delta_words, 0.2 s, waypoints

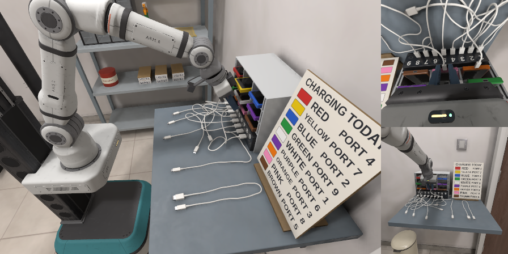R 131 407 573, 50 86 5, -11 0 99, 19. Camera 508, -3 66 75, 100 5 0

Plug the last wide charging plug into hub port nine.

R left 26 up 17 near 12 cw 6
